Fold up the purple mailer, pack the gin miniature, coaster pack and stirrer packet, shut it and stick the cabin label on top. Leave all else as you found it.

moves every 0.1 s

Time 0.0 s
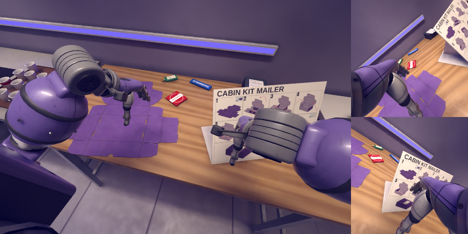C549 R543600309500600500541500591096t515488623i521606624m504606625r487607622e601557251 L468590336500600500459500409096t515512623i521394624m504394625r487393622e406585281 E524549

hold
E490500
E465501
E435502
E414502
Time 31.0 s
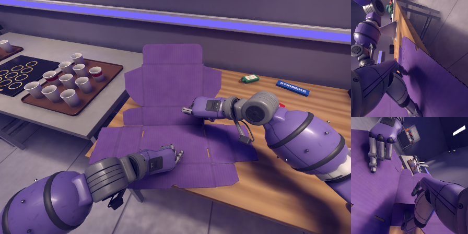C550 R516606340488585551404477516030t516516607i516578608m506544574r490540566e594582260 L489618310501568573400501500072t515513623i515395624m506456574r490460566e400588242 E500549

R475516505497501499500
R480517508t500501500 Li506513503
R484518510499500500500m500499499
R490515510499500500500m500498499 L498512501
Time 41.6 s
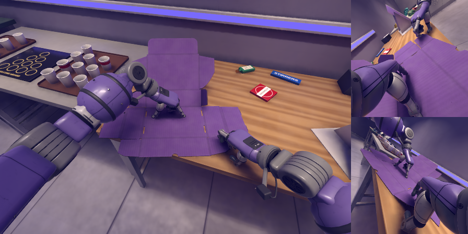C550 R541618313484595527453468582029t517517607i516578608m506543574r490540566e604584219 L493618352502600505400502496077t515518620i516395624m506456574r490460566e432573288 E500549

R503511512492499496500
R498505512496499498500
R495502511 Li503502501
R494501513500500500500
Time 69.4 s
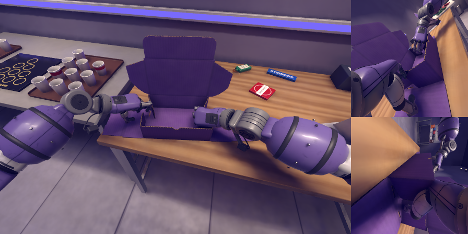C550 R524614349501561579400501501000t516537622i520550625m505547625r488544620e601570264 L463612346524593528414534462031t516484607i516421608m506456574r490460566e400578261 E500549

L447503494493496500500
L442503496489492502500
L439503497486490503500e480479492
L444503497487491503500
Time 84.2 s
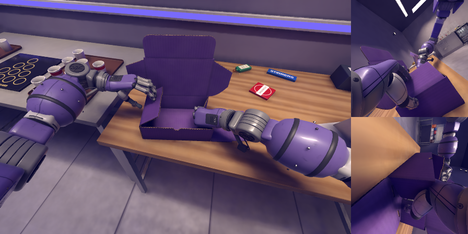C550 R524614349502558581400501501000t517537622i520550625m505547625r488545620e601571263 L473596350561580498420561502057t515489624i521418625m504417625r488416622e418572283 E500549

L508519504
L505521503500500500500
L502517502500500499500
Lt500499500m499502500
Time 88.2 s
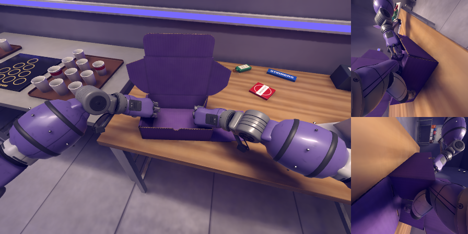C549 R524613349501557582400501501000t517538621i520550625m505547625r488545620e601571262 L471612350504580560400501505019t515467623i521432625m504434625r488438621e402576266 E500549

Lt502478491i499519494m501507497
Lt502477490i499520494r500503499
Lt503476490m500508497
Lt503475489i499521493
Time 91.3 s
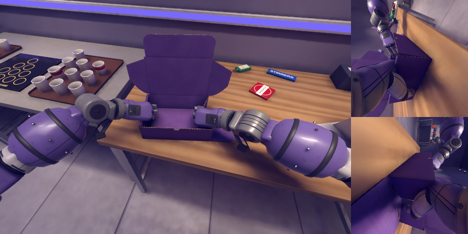C549 R524614350502557582400501501000t517538621i520550625m505547625r488545620e602571263 L470614350504574567400501505005t515462623i521442624m504441623r488441622e401578264 E500549

L500518501t503481492i500512496m500504499
L500521501t503480492r500503499
L500521501
hold
hold
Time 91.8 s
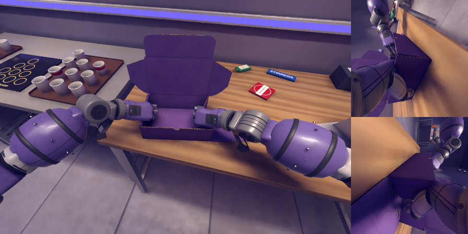C549 R524614350502557582400501501000t517538621i520550625m505547625r488545620e601571263 L470615351504575566400501504004t513462622i521443624m504442623r488442621e401578264 E500549

L500521501t504485495i499509497m500502500r500502499
L501522501t504488496i499507498
L501523501t503490497i499506498m500501500
L501523501t503492498i500505499r500501500
L502524501t503493498i500504499m501500500
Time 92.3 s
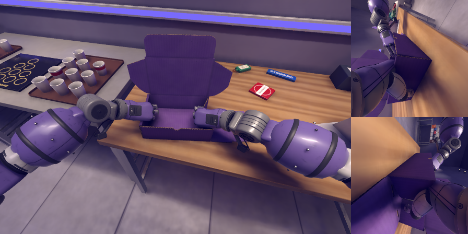C549 R524614350502557582400501501000t517538621i520550625m505547625r488545620e601572263 L471615351504575566400501504006t512463623i520443625m504442624r487442621e402578264 E500549

L502525502i500503499
Lt504493498m500499500
hold
L500519501t504493498i500501499
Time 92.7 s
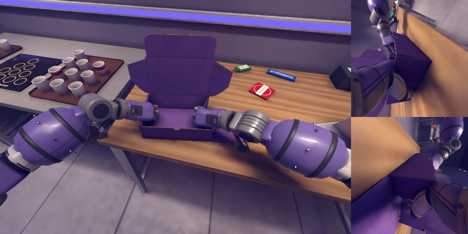C549 R524614350502557582400501501000t517538621i520550625m505547625r488545620e601572263 L471616351503576564400501504007t512465623i520444624m504441624r487443621e402578265 E500549

L499515501
hold
L499514501
hold
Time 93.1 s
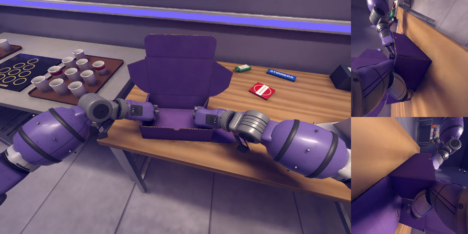C549 R524614349502557582400501501000t517538621i520551625m505547625r488545620e601572263 L471615350503576565400500504007t513464623i521443624m504441624r487442621e402578265 E500549

Li500502500
R503516503509499501500t501522491i499484492m500492495 Lt503494499
R506513506503501502500t500508498i500494498m500497499r500499500 L499514501
R509510510498503502500t500499500i499500500m500501500r500501500 L499513501
R512504510498503502500i498501500r500502500 Lt503493498
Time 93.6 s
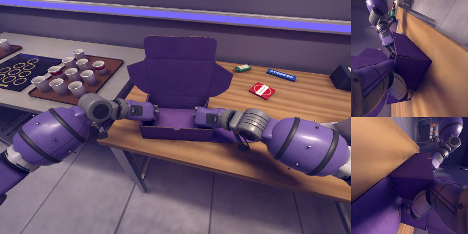C549 R525614349503561579400500503000t517537622i521552625m506548625r488545620e602570264 L471615350503576565400500504008t513465624i521444625m504441624r487442621e402578265 E500549

R513496508498502501500t500498500i499501499m499501499r500502500 Lm500501500
R511481503497500501500t500498500i500502500m500502500r500502500 Li500502499
R508469499494500502500t499494500i500508500m500507500r499509501
R507463495491502502500t498486502i500515501m500519500r500518500
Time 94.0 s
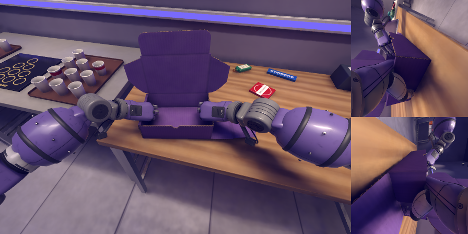C550 R529608349503567574400500505005t518532622i520554625m506551625r488551621e605563265 L471616350503576565400500504007t513465624i521444624m504442624r487443621e402578264 E500549

R507465492490504503500t497479501i501519500m499522500r499528499
R510468487489510506500t498484502i501516501m499515500r501518500 L500512500
R513473483489517509500t499494501i501509500m499510500r500511500
R515476480488522511500t500502501i500504500
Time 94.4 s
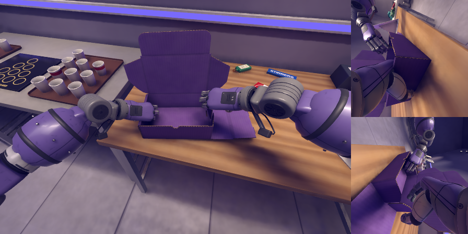C550 R533595343507577563402493519044t515514624i521574626m505572625r488575621e610557262 L471616350503576565400500504007t513465624i521444624m504442624r487443621e402578264 E500549

R514478482489521511500t500504500m499503500
R509486489493514507500
R504495496
hold
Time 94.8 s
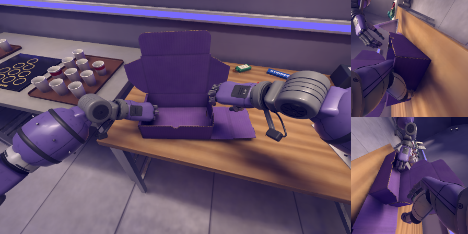C550 R537589338510584553409486540042t515518624i521575625m504575625r487576621e613555258 L471616350503576565400500504007t513465624i521444624m504442624r487443621e402578264 E500549

hold
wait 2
R499502502
hold
R499502502
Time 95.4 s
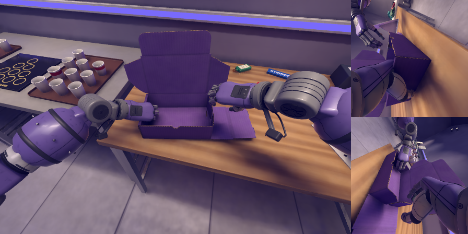C550 R537589338510584553409486539042t515518624i521575625m504575625r487576621e612555258 L471616350503576565400500504007t513465624i521444624m504442624r487443621e402578264 E500549

hold
hold
hold
R508490510504507507500t500498500i500503500m500503500r500502500
R516480519508514513500
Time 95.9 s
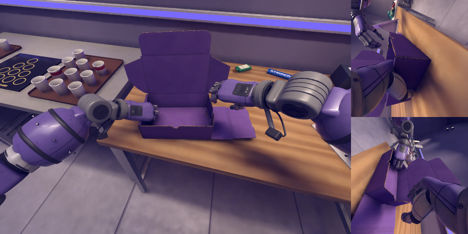C550 R539587340509583556413480544044t515517624i521577625m504577625r487577621e613555257 L471616350503576565400500504007t513465624i521444624m504442624r487443621e402578264 E500549

R518481524508513512500m500502500
R515489526505507507500
R511497528502499503500
R508500528501493501500
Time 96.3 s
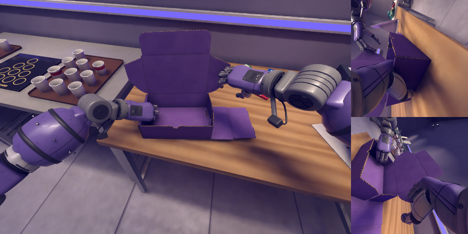C550 R545582351505580560418469548047t515516624i521578625m504578625r488578621e613555256 L471616350503576565400500504007t513465624i521444624m504442624r487443621e402578264 E500549

R506501529500489500500r500501501
R504500526500488499500e496488515
R507500507500497500500e503489501
R511502485499505501500
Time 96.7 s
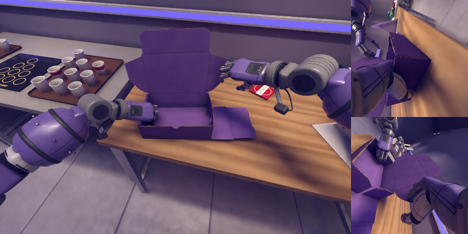C550 R547582356500580560414469541047t515516624i521578625m504578625r488578622e612551261 L471616350503576565400500504007t513465624i521444624m504442624r487443621e402578264 E500549

R516509477495503504500
R520514483491496507500
R522518489488492509500e506498487
R523519489487490511500e502510489
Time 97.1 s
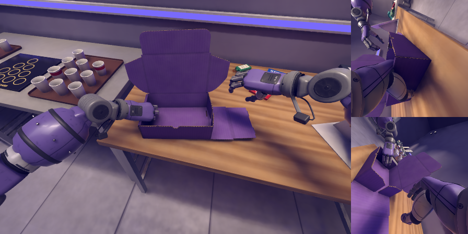C550 R555588348489586549415466541047t515516624i521578625m504578625r488579622e617548253 L471616350503576565400500504007t513465624i521444624m504442624r487443621e402578264 E500549

R528525484483486514500e498518493
R533530481480483517500e493522500
R530533484483485516500
R520534489488489512500
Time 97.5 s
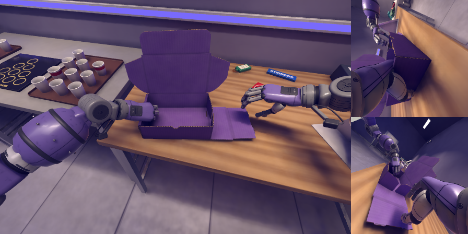C550 R566600340463590524416456533047t515516624i521578625m504578625r488579622e615556252 L471616350503576565400500504007t513465624i521444624m504442624r487443621e402578264 E500549

R510537494493494506500
R502535499497497502500
R495527501499499502500
R490517502500499503500
